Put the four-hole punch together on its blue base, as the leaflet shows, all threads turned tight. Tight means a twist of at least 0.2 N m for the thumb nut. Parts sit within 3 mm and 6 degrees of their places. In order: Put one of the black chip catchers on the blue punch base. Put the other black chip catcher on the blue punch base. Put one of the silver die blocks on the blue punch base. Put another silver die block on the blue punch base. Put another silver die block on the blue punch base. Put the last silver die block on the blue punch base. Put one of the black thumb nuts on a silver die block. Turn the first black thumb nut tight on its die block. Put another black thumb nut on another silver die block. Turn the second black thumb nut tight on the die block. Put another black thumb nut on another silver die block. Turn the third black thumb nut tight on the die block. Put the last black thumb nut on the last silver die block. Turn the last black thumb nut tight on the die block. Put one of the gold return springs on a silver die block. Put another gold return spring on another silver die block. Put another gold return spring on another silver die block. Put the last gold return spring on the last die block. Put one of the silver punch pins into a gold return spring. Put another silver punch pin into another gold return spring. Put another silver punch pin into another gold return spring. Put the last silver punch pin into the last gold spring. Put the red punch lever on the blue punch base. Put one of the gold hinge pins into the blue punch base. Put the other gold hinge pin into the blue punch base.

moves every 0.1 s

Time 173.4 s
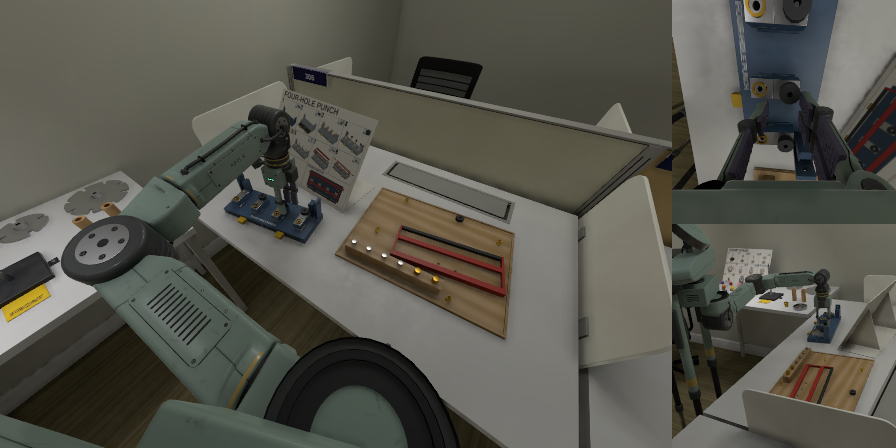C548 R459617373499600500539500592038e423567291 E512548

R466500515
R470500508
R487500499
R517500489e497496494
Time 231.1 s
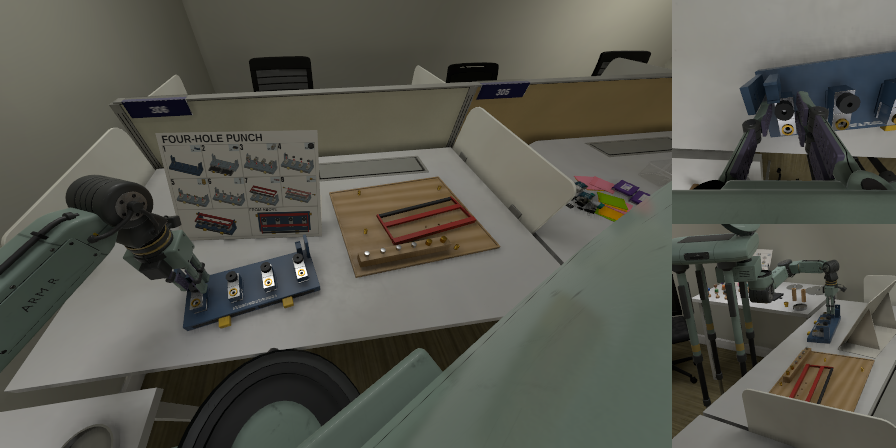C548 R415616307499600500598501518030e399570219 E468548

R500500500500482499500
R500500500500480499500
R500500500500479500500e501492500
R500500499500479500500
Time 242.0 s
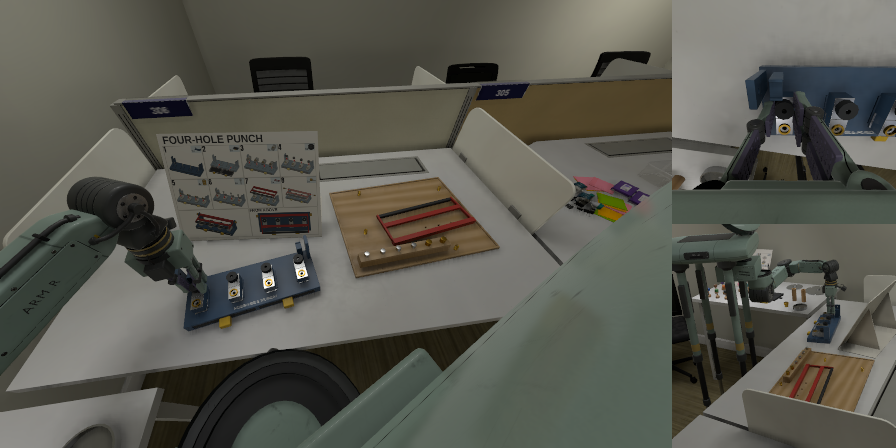C548 R415616307499600500595501530023e399570219 E468548

hold
hold
R500500501501508499500
R500500501501514499500
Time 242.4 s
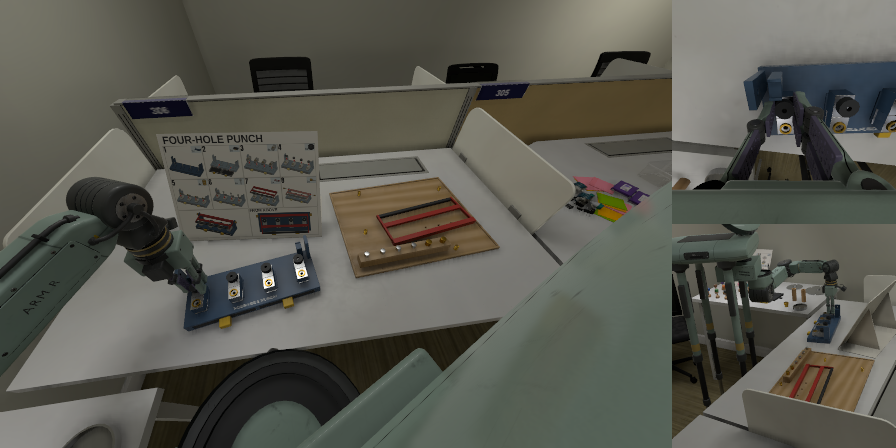C548 R415616306500600500597500523022e399570219 E468548

R500500502500512500500
hold
hold
R500500502501500500510
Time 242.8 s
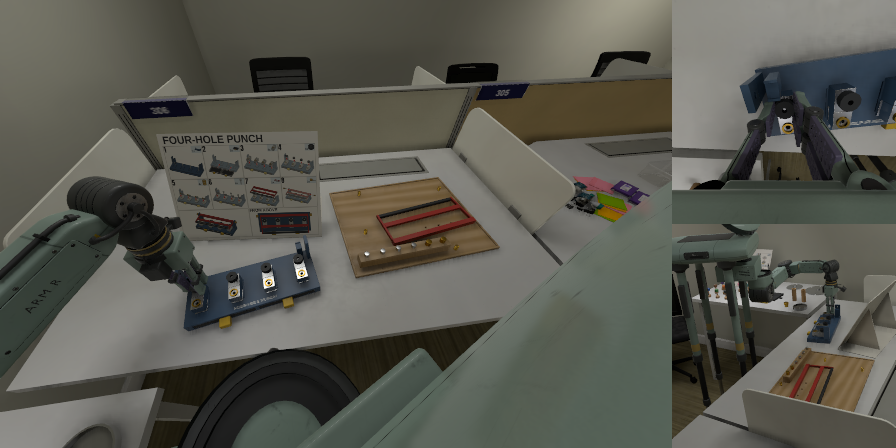C548 R415616306500600499599501517022e399571220 E468548

R500500502501500500508
hold
hold
R500500500501499500500
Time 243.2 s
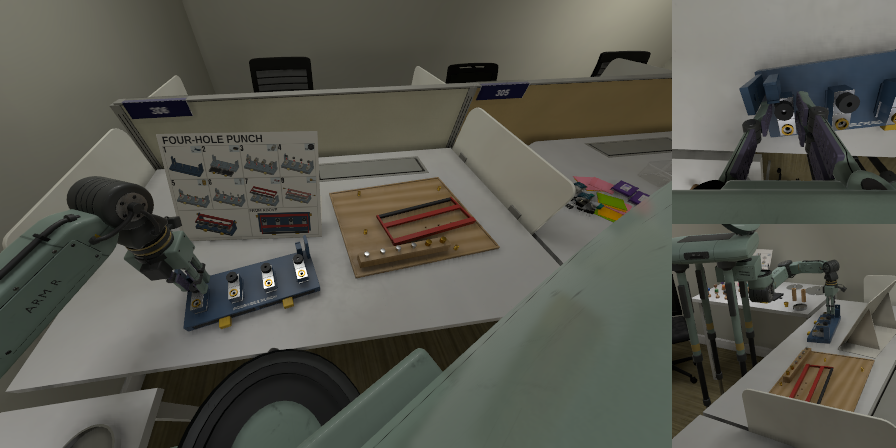C548 R415616307500600500599500517030e399571220 E468548

R500500500500492500500e500497498
R500500500500484500500
R500500500500480500500
R500501500500480500500e501495498
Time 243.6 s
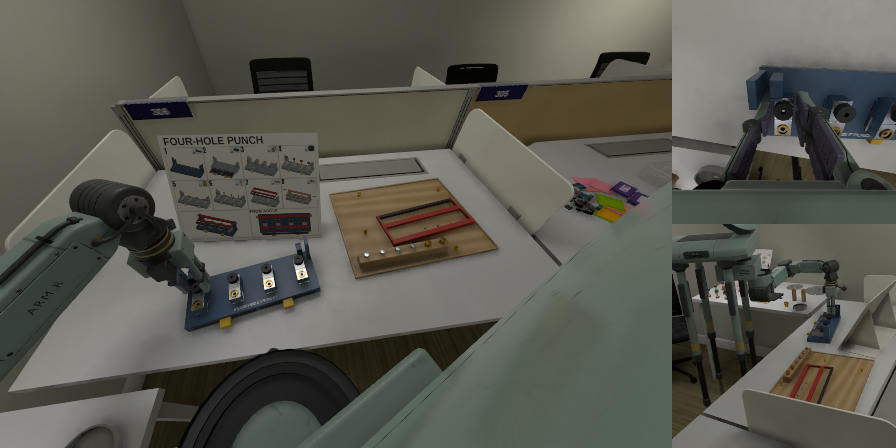C548 R416617307500600500593500538030e399571219 E468548

R500500500500479500500
R500499500500479500500
R500499500500479500500
R500500500500480500500e501493499
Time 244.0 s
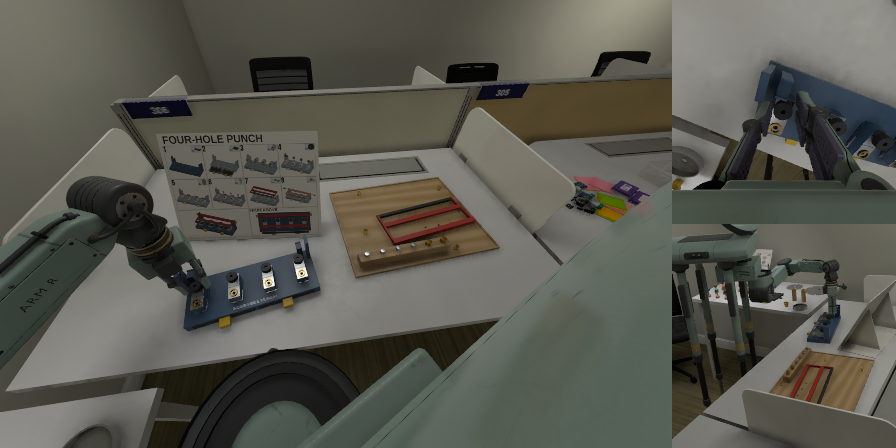C548 R415616307500600500577500563030e399568219 E468548

R500501500500488500500
R500500499500496500500
hold
R500500500500500500484
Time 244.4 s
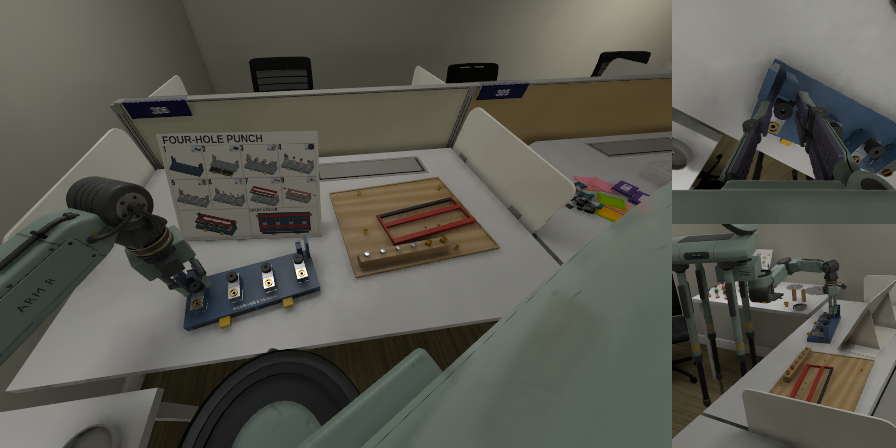C548 R416616307500600500573500569030e399567219 E468548

hold
hold
hold
hold
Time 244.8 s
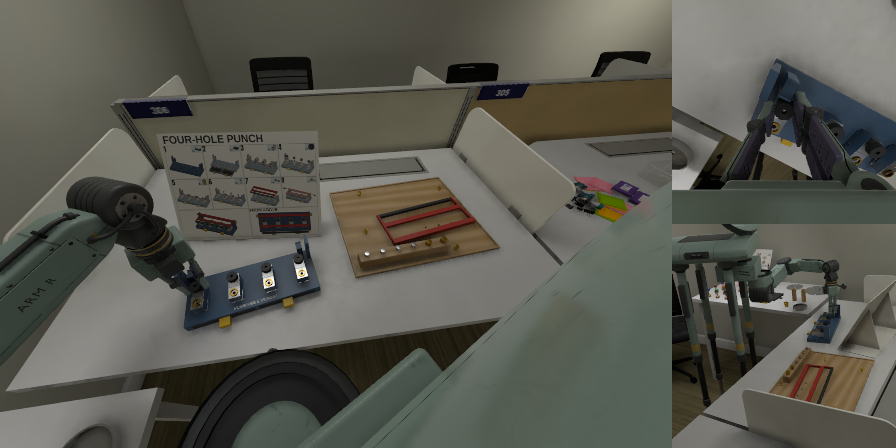C548 R415616307499600500572501569022e399567219 E468548

hold
R501500501501501500500
R501500501501507500500
R501500501500513499500
